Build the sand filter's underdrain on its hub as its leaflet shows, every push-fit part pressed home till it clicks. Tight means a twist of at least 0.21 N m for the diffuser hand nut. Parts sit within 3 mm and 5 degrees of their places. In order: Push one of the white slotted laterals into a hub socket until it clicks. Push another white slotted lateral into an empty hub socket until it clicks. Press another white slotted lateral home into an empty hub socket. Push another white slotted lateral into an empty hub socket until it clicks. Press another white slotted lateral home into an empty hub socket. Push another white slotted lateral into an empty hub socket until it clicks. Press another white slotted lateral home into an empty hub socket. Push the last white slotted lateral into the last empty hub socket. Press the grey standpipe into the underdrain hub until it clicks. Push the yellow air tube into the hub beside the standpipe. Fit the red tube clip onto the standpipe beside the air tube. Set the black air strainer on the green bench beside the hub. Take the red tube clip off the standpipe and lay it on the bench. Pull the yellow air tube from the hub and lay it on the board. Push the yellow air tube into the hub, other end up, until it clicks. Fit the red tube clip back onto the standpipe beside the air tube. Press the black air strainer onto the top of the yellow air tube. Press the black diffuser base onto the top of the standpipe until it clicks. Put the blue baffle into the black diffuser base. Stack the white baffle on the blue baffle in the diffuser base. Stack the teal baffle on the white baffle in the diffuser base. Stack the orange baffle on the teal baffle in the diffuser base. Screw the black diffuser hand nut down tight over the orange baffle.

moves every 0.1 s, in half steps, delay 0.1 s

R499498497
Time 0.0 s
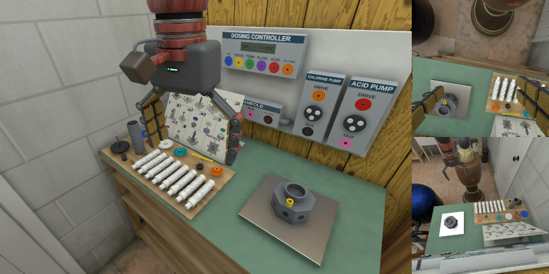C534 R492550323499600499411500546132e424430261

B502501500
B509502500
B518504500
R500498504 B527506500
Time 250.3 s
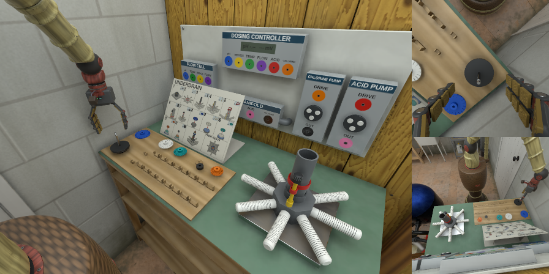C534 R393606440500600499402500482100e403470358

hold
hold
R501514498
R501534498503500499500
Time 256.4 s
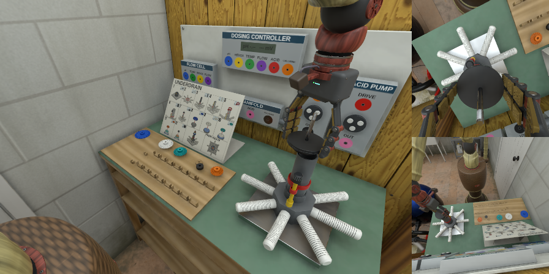C534 R562568352499600500454499589086e477454308

hold
hold
hold
hold
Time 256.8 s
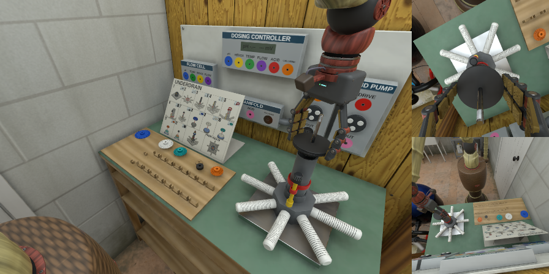C534 R563569351500600500455500589086e477454308

hold
hold
R494496499
hold
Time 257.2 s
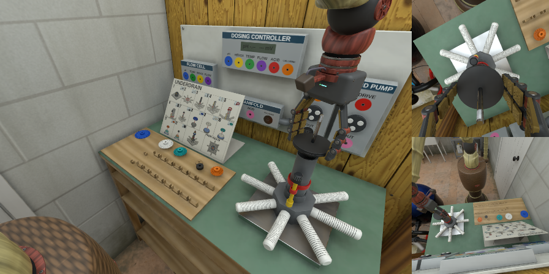C534 R563569351500600500455500589086e477454308

hold
hold
R499504502
R500514504499500502500
R498516504
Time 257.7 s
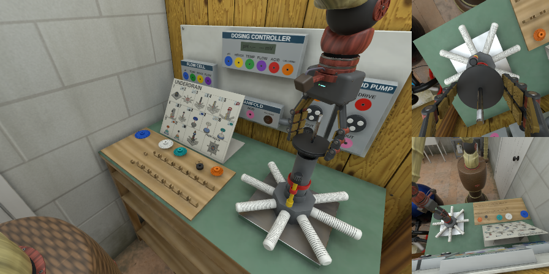C534 R563570352500600500455500589086e478455309

R497512501
R496508498
R495510497
R496516498
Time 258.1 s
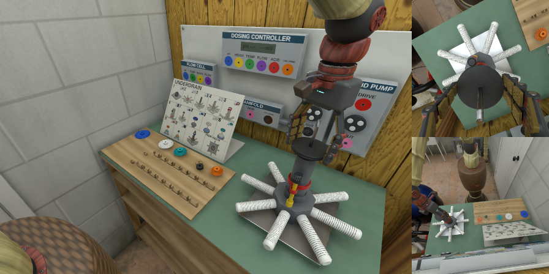C534 R563573352499600500455500589086e479456309

R496520498
R496514498
hold
hold
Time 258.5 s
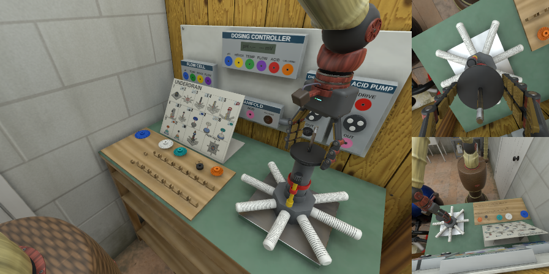C534 R563577352499600500455500589086e480457310

R496498498500500500511
hold
hold
hold
hold
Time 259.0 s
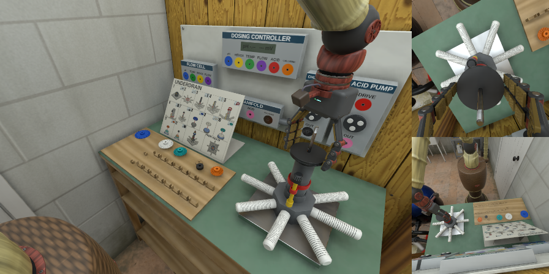C534 R563577352499600499455500589097e480458310

hold
R497494501
R497484501
R497472501501500498500
R498464499
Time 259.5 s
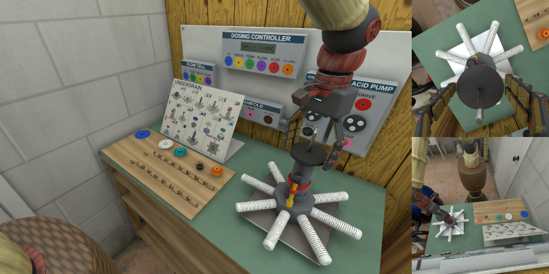C534 R563576352499600499455500589097e480457309

R496468498501500498500
R496478498
hold
hold
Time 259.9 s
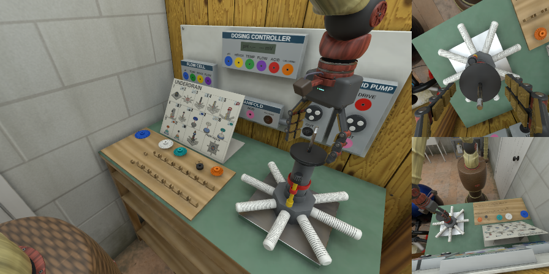C534 R563571352500600500455500589097e478455309

R498498499
hold
R496496498500500500460
R496496498500500500460
R496496498500500500460
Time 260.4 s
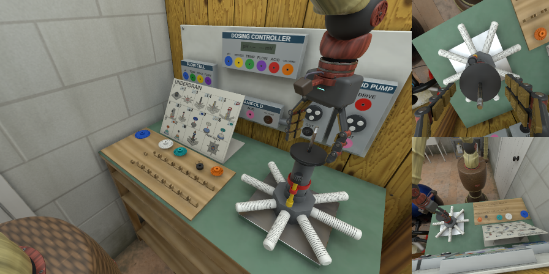C534 R563571352500600500455500589097e478455309

hold
hold
R498496499501500498460
R498496499501500498460
R496496498500500500467
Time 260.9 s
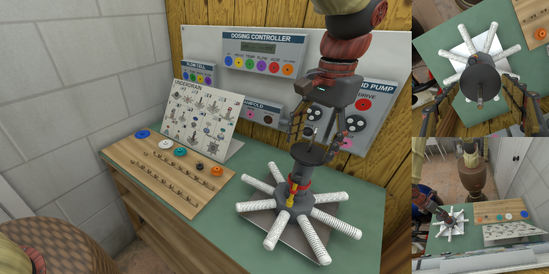C534 R563571352500600500455500589077e478455309

hold
hold
hold
hold
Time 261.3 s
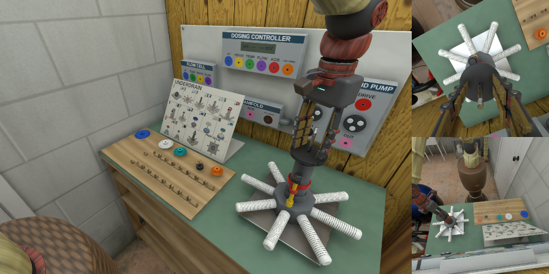C534 R563571352500600500455500589048e478455309

R496498500
R496504500
R496512498
R496518498
